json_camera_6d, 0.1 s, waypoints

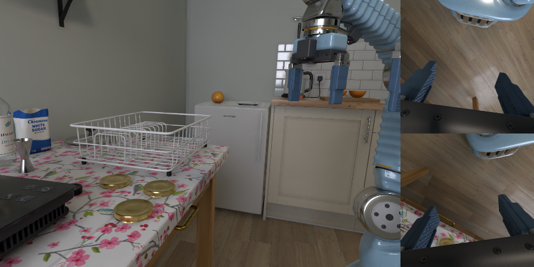R 244 -79 542, -2 98 19, 46 18 -87, 94. L 311 -35 318, -2 98 19, 46 18 -87, 94. Camera 242, 2 -98 -19
{"right": {"position": [0.244, -0.079, 0.542], "rotation": [0.886, -0.069, 0.458, 0.462, 0.177, -0.869], "gripper": 0.094}, "left": {"position": [0.311, -0.035, 0.318], "rotation": [0.886, -0.068, 0.458, 0.463, 0.178, -0.868], "gripper": 0.094}}

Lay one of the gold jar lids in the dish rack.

{"right": {"position": [0.244, -0.079, 0.542], "rotation": [0.886, -0.069, 0.458, 0.462, 0.177, -0.869], "gripper": 0.094}, "left": {"position": [0.311, -0.035, 0.318], "rotation": [0.886, -0.068, 0.458, 0.463, 0.178, -0.868], "gripper": 0.094}}
